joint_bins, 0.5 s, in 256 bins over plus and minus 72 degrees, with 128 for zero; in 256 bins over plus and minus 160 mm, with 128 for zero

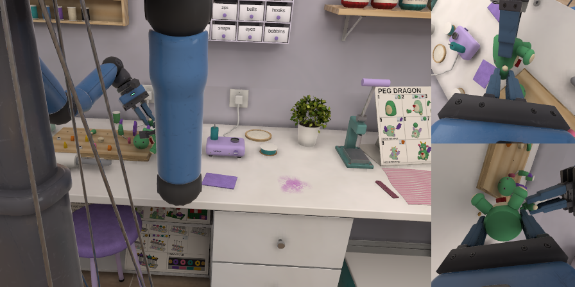R joints -21 -1 100 21 -45 50, 556 22 110, 67 52 -54, 24 53 81, 72. L joints 0 29 76 38 -104 51, 599 88 145, -3 -59 -80, -68 60 -42, 17. Torso joints 676. Base. Camera -530 -437 626, 88 21 -42, 25 -97 4

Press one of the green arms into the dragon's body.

128 128 128 128 128 128 167 128 127 128 129 129 127 0 128 128 128 128
